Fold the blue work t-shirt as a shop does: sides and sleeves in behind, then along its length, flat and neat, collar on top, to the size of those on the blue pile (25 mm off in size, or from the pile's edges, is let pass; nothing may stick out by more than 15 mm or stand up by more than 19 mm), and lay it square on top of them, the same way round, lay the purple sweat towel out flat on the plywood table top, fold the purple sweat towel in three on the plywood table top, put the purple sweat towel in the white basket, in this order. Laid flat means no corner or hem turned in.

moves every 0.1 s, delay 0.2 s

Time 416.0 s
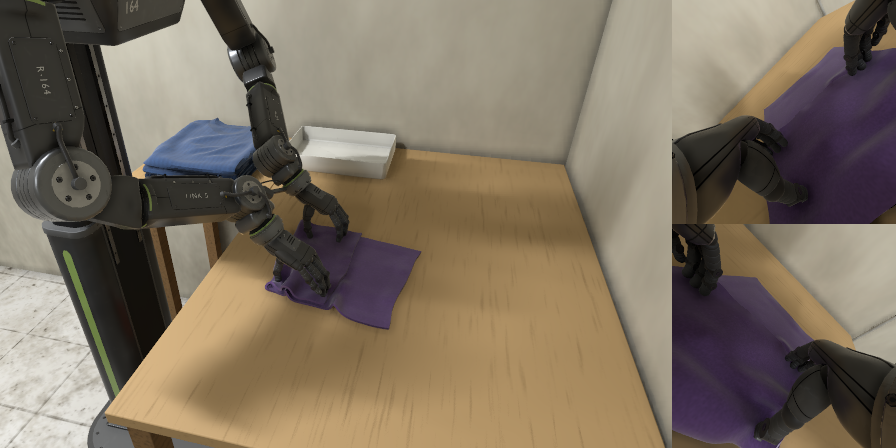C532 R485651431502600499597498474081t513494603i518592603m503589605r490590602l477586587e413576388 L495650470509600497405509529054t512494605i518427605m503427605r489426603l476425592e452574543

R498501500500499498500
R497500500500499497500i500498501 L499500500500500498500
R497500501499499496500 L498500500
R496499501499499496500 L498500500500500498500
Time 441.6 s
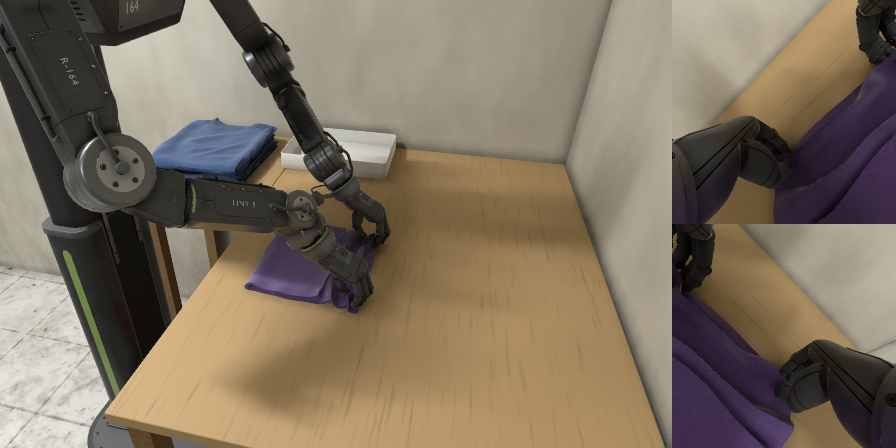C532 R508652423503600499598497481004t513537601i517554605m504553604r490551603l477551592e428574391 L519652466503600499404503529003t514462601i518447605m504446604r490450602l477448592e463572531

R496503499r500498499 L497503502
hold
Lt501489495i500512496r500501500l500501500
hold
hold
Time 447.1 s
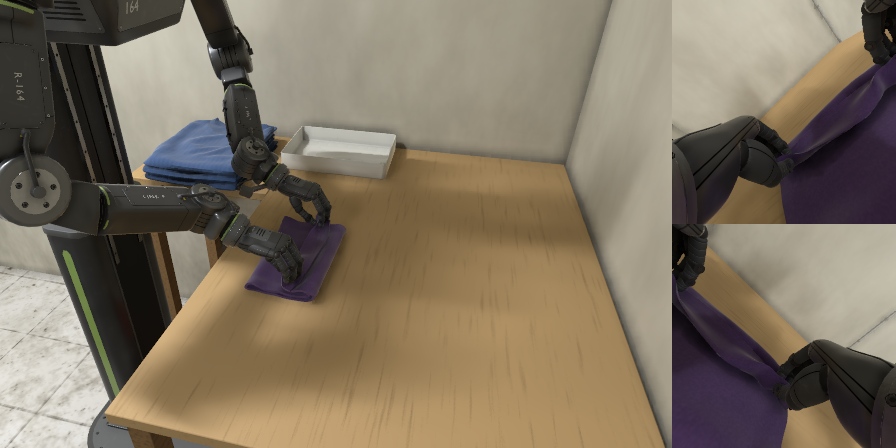C532 R479646432535594493592465482003t514537602i519552606m503552605r489548603l477547592e399578389 L490646477534594490411535527002t514462601i517448605m503447605r490453602l477452592e437575550

R495502500500500504500t499497500i499496498m500500499r501504499l500506500 L495502502501500504500t499505502i500502499m500501500r500495500l500494500
R495502500501500504500t498490502i499499499m500501500r501505499 L495502501501500504500t499512503i500499500m500499500r500493500
R494502501501500504500t499485502i500504499m500505500r500509500l499509500 L495501501501500504500t499516503i500495500m500497500r500492500l500493500
R494501501501500504500t499489502i500502500m500502501r500505500l500505500 L495501501501500504500t499512502i500497501m500499500r500497500l500497500
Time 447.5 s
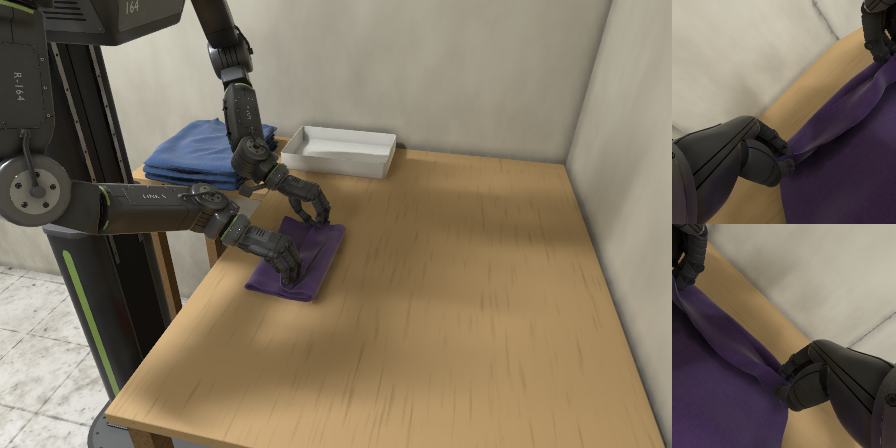C532 R478647432532595493593468482005t514535603i518552606m503552605r489550602l477550592e399578389 L489647477531595491410532528004t514464602i517448605m503447605r490450602l477448592e438575551

R494501501501500504500t500490501i500506500m500505500r500506500l500507500 L495501502501500504500t500509500i500495500m500496500r500495500l500494500
R494500501501500504500t500497500i500502500m500502500r500502500l501503500 L494501502502500504500t500502500i500499500m500499500r500498500l500497500
R495500501501500504500t500497500i500504500m500504500r500503500l500505500 L494500502502500504500t500503500i500496500m500496500r500496500l500495500e504498502
R494500501501500505500t500499500i500502500m500502500l500502500 L494500501502500505500t500501500i500498500l500498500
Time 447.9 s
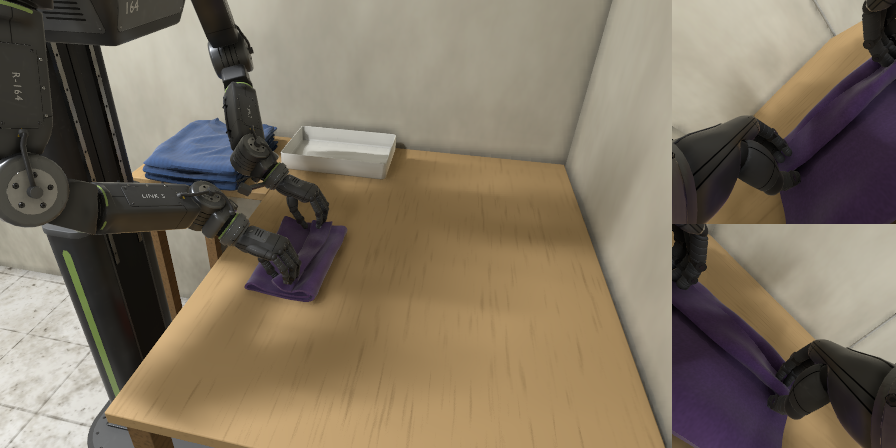C532 R476648433527596495594472482023t513521605i518556605m503556605r490557602l477558592e398577388 L488648477527596492408528528022t513479605i517444605m503444605r490444602l477442592e438575551

R494500502501500505500t500497500i500504500m500503500r500503500l500504500 L494499501501500505500t500503500i500496500m500496500r500496500l500496500
R493499502501500506500t500498500i500502500l500502500 L493499501501500506500t500502500i500498500m500498500r500498500l500499500
R492499502501500506500t500497500i500503500m500503500r500503500l500503500 L492499502501500505500t500504500i500496500m500497500r500497500l500497500
R491499502501500506500 L491499502502500505500t500502500i500498500
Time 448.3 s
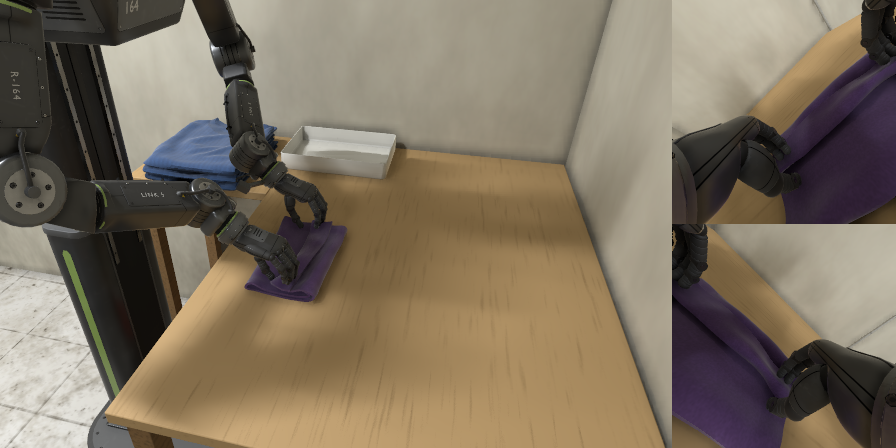C532 R475648433522597496596478481028t512519605i518560605m503560605r489560602l477562592e398577388 L486648478521597494407522529028t513481604i517441605m503440605r490440602l477438592e439574552

R490499502501500505500t500497500i500503500m500503500r500503500l500503500 L491499502502500505500t500504500i500497500m500497500r500497500l500496500
R490499502501500505500l500502500 L491499502502500505500t500502500l500498500
R491499502501500505500t500497500i500503500m500503500r500503500l500503500 L491500502501500506500t500504500i500497500m500497500r500497500l500497500
R492499502501500505500 L492499501501500506500t500502500
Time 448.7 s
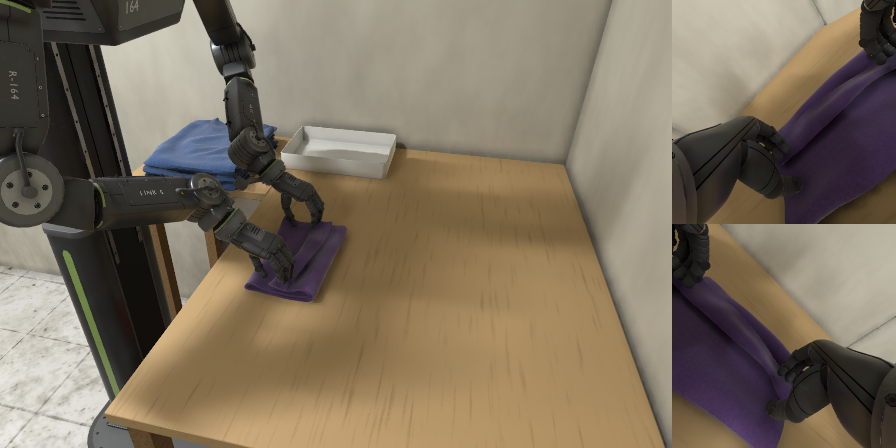C532 R472648434516599497597484481034t512516605i518563605m503563605r489563602l477565592e397577387 L483648479516599496406516529034t512484604i517437605m503438605r490437602l477435592e439573553

R493499502501500505500t500497500i500503500m500503500r500503500l500503500 L493499501501500505500t500503500i500497500m500497500r500497500l500497500
R494499502501500506500 L495498501502500505500
R497497501501500505500 L496497500502500504500
R499495501501500504500 L498496500501500504500
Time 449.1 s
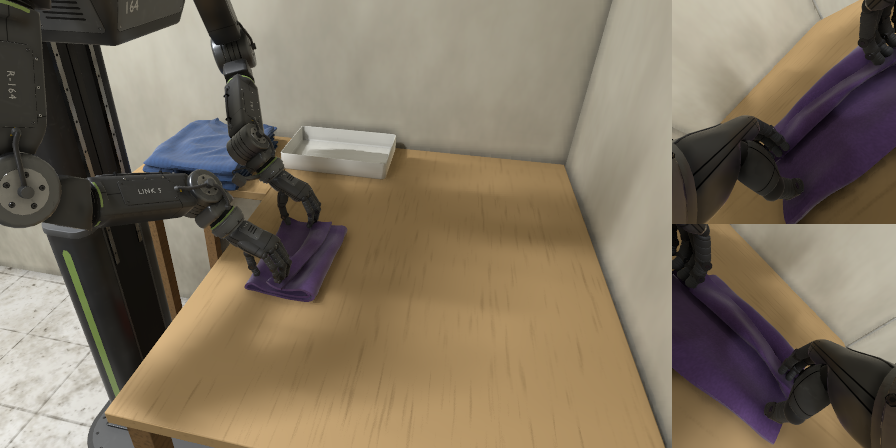C532 R469648435510600498598490481040t512514605i518566605m503566605r489566602l477568592e397576386 L481647479509600497405510529040t512487604i517434605m503434605r490434602l477432592e439573554

R500493500500500503500 L499494499501500503500
R500492500500500503500 L500492499501500503500
R500490500500500503500 L500489499501500503500
R500489501501500503500 L500489499501500503500
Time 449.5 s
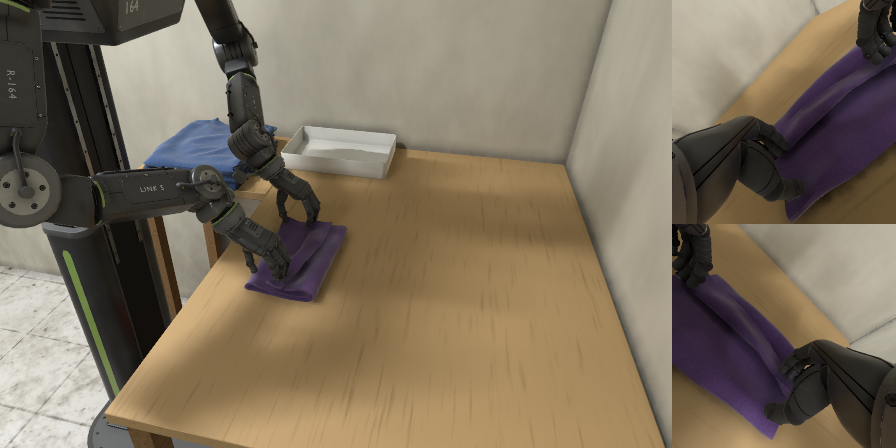C532 R469646435505600499598495481041t512513605i518566605m503567605r489567602l477569592e398576386 L480646479505600499404505529042t512488604i517434605m503434605r490433602l477432592e440572554

R500489500501500503500 L500490499501500503500
R500491500501500503500 L500491499501500503500
R500494500
hold
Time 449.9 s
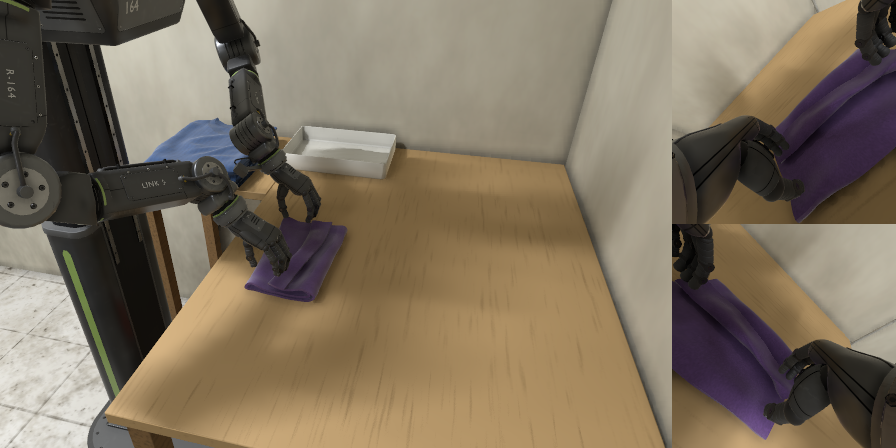C532 R469643435501600500598499481041t512513605i518566605m503567605r489567602l477569592e398575384 L480643479501600500404501529042t512488604i517434605m503434605r490433602l477432592e441572555

hold
L499499500
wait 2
R503498499t501503500i500499500m500499500r500498500l500498500e506499498 L504498498t501497500i500501500m500501500r500502500l500502500
R507497499500500501500t501509499i499496500m500498500r500495500l500495500 L510496496500500501500t501491499i500504499m500502499r500505500l500505500
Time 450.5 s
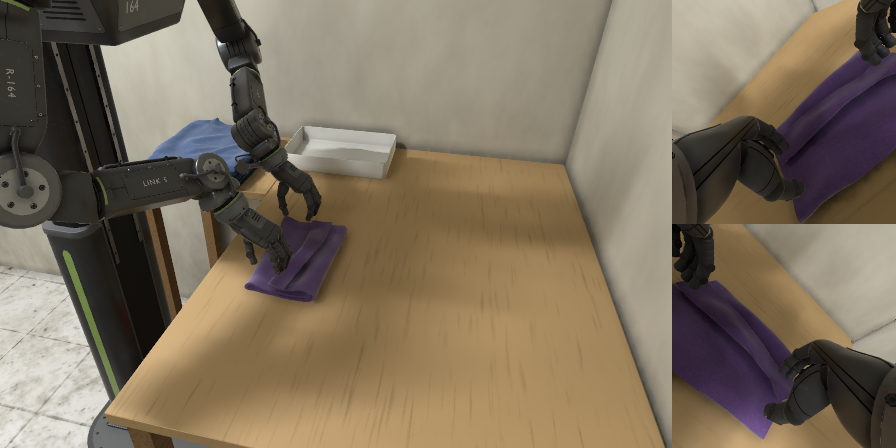C532 R469642435500600500598500481041t512513605i518566605m503567605r489567602l477569592e399575384 L480642479500600501404500529042t512488604i517434605m503434605r490433602l477432592e442572555

R510496498500500502500t500504500i500495500m500495500l500496500 L514495494500500502500t500496500i500505500m500505500l500503500
R511496498500500503500t500505500i500497500m500498500r500495500l500495500 L516495494500500503500t500494500i500503500m500502500r500505500l500505500
R512496498500500503500t499500500i500498500m500498500r500498500l500499500 L516495494501500503500t500500501r500501500l500500499e515499494
R511496498500500503500t500503500i500495500m500495500r500495500l500496500 L515496494t500497500i500505500m500505500r500505500l500503500e515499493
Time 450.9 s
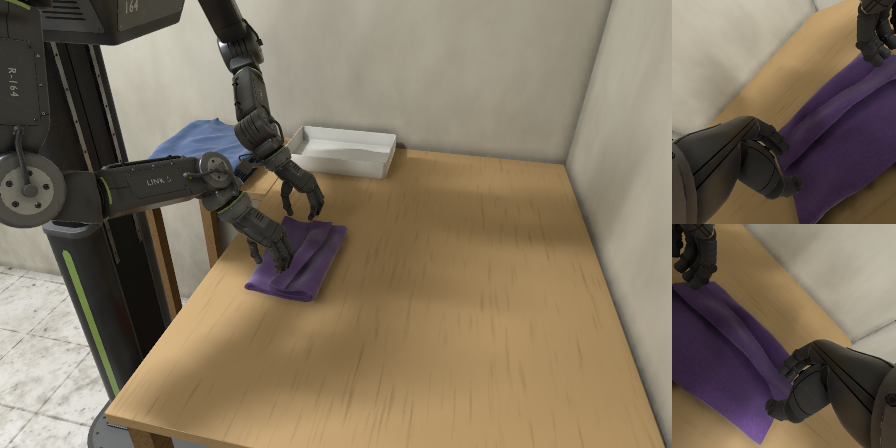C532 R471641435499600500598501481033t513518604i518563605m503565605r489563602l477565592e401575383 L483641478499600501404499529033t513482604i517437605m503436605r490437602l477435592e444572554

R511497499t500503500l500496500 L514496494501500502500t500497500m500505500l500504500
R511498499501500502500t500504500i500495500m500495500r500495500l500496500 L514497494500500503500t500495500i500505500m500505500r500505500l500505500
R511499499501499503500t500504500i500496500m500495500r500496500l500495500 L514498494500500503500i500505500m500505500r500504500l500505500
R511499499501499503500t500503499m500499499r500495500l500495500 L515498494501500503500t500496499i500502500m500501500r500505500l500506500
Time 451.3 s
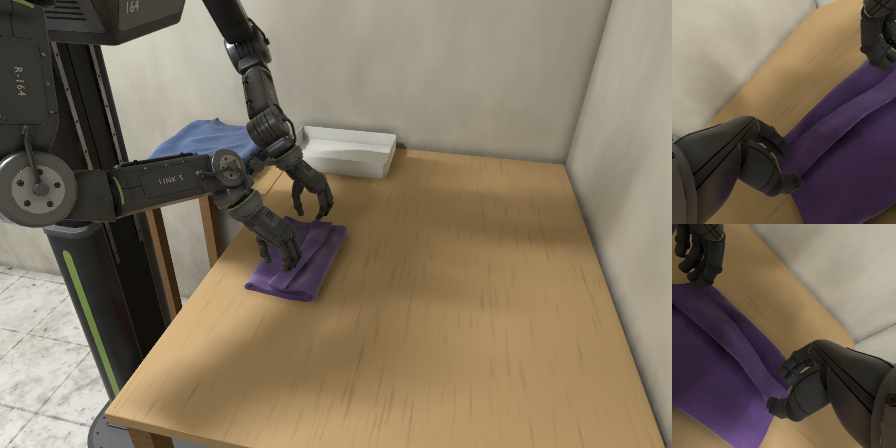C532 R475640434496600500598504481026t513520604i518559605m503560605r489558602l477561592e404575383 L488640476496600502404496529027t513480605i517441605m503440605r490441602l476438592e449571552

R511499499501500504500t501510498i500494499m500497499 L515499494501500503500t501490497i500506499m500503499
R511499499501500504500t500503500i500496500m500495500r500496500l500496500 L515500494501499504500t500496500i500504500m500504500r500504500l501504500
R512500499501500504500i500496500m500496501l500497500 L514500494501500504500i500504500l501503500
R512501499501500504500t499500501i500497500m500496500r500496500l500495500 L514500494501500505500t499501501i500503500m500504500r500504500l500504500
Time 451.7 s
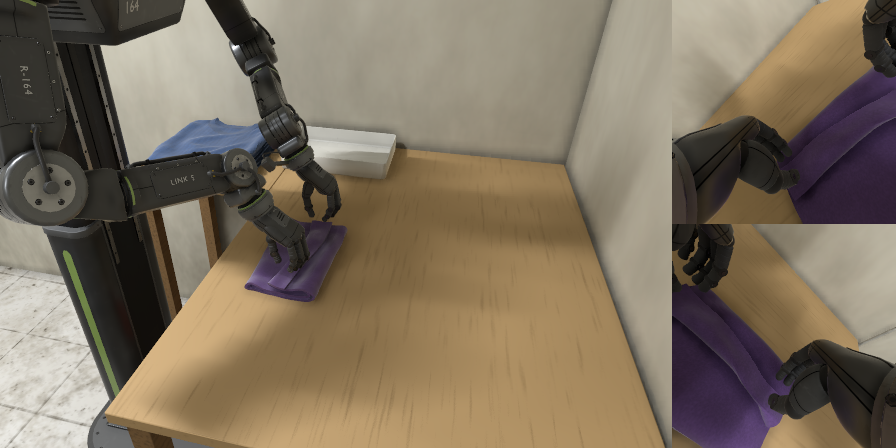C532 R478640434492600501598508482017t513525604i518554605m503556605r489553602l477555592e408575384 L493639474492600502405492529017t513474604i517446605m503444605r490447602l476445592e452571549

R511502499501500505500t500502501i500496500m500495500 L514500494501500504500t499498500i500504500m500505500l500503500
R510501499500500505500t500503500i500496500m500495500r500495500l500495500 L513500494501500504500i500501500m500501500r500504500l500504500
R509502499500500505500t500504500i500496500m500495500r500494500l500494500 L511501495501500504500t501491497i500504498m500502499r500503500l500503500
R508502499500500504500t500505500i500495500m500495500l500494500 L509501496502500504500t500497500i500504500m500504500r500504500l500505500
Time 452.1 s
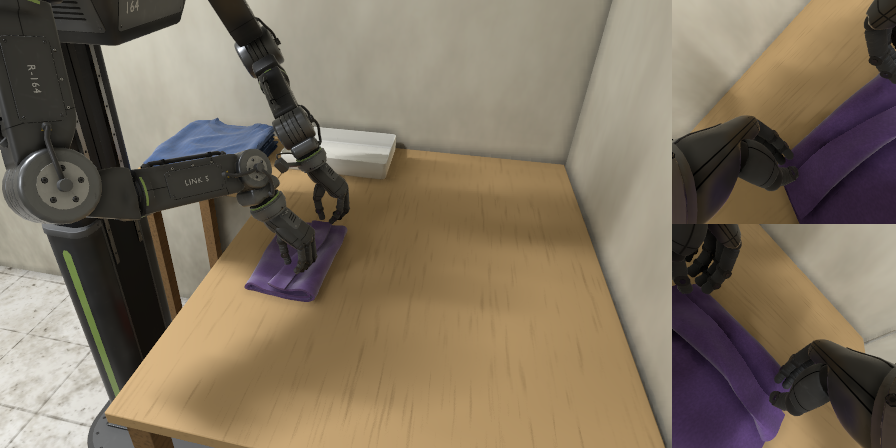C532 R483640433487599503597513482010t513528604i518549605m503551605r489549602l477551592e412575385 L498640472487599504405487529009t513472604i517451605m503449605r490451602l477449592e456571545

R505503500501500504500i500495500m500495500r500496500 L507502497501500504500t500498501r500505500l500505500
R503503500501500503500t500505500i500496500m500496500 L504503498501500504500m500504501
R502504500501500503500t500503499i500498499m500499499 L503504499501500503500t500498501i500504500m500505500
R501505500501500503500t501509497i499495498m500498499 L501505499501500503500t500497500i500503500m500501500
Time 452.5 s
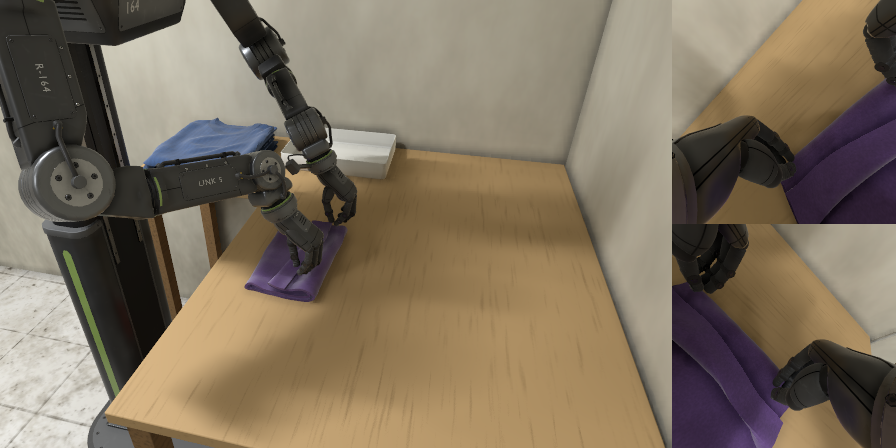C532 R485641433482598503597519482000t513533605i518544606m503545605r489543602l477544592e416575386 L501640470482598505406482528001t513467604i517454605m503453605r490455602l476454592e459571542

R501506500500500503500t502516493i499491496m501496498 L501506499501500503500t501490496i500506498m500503498
R500507500500500503500t502516493i499490496m501495498 L500506499t502481492i499510496m501505498
R500507500t501506498i500495498m500498499 L500506500t502481492i499511496m501505498
R499506500t501502500i500497499m499500500 L500506500t501492497i499506498m500502500
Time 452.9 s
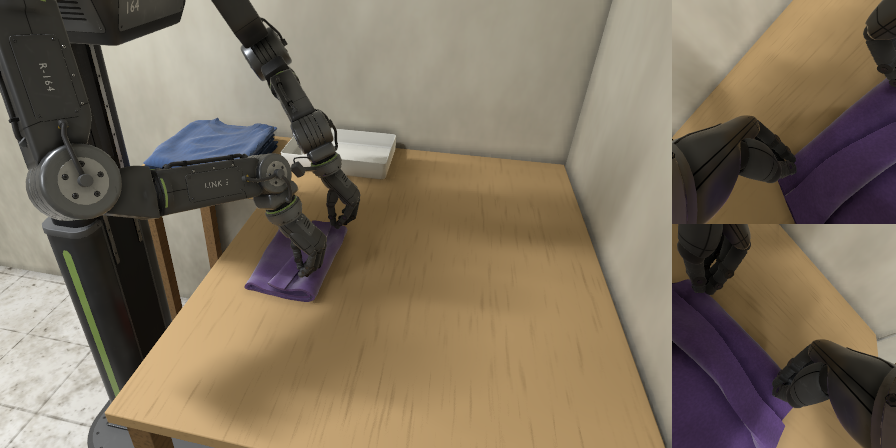C532 R486643433478597504596522482000t512536604i517543605m503542605r489542602l477544592e418575387 L502642470478597506407478528000t513465605i518457606m503456605r490458602l477456592e460571540

R499506500t500501499 L499506501t501499500i500504499m499500500
R499506500t500502499 L499506500i500503499
R499505500m501499500r500496500l500498500 Lt501499499
Rt502511496i499493497m501498499l500496500 L499502500500500500500t501497499m501501500
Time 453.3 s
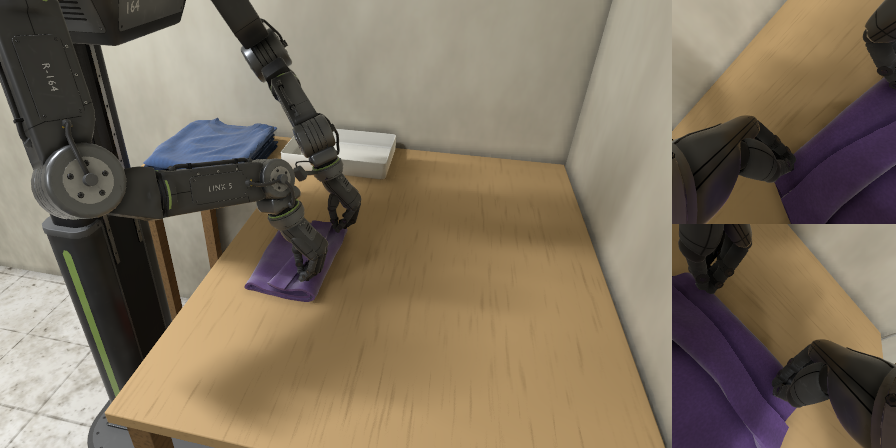C532 R486645433476597504595524482000t512536604i518543605m503542605r489542602l477544592e418575388 L502644470477597507407477528000t512463604i518456606m503457605r490458602l477456592e460572539

Rt503518492i498489495m501495498
Rt503521491i498487495
Rt503519491m500495497
Rm500495497
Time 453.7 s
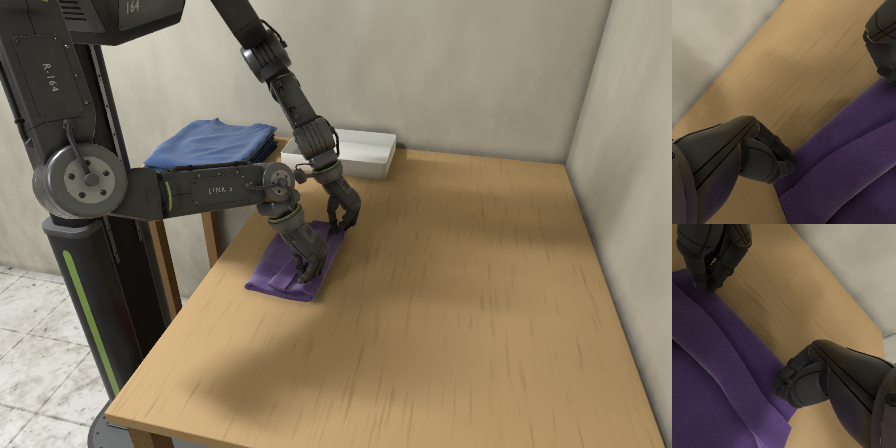C532 R486647433476597504595524482000t512537603i518543605m504541605r489539603l477541592e418575389 L502645470477597507407476528000t512464604i518457606m504457605r490458602l477456592e460572539

Ri500486494
R499501500 L499502500
R499503500 L498504500
R499504500t503515492i496492496m501494497 L497505500
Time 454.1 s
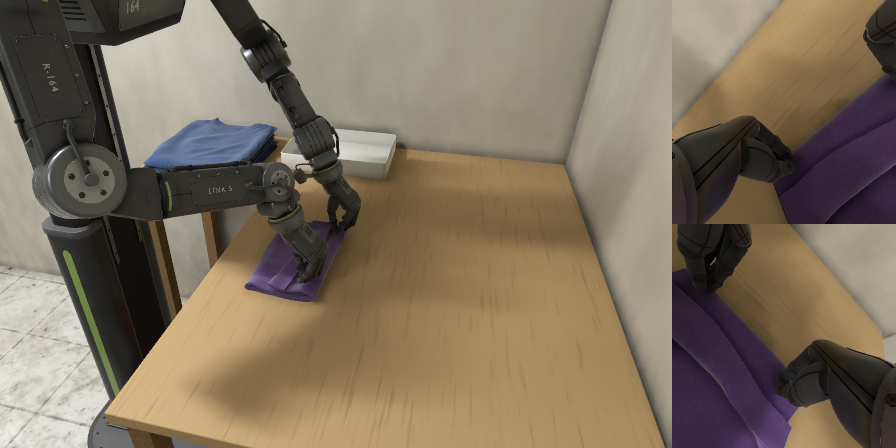C532 R486647433476597504595524482000t511539603i517542606m503541605r489538602l477540592e418575389 L502645470477597507407476528000t512464604i518457606m504457605r490458602l477456592e460572539

R498505500t503513494 L497506501
R498505500 L497506501t501493497i499505498m500502499r500504500l500504500
R498505501 L497506501t502485494i499509496m500504498
R498505501 L497506501t503479490i498513494m500505497
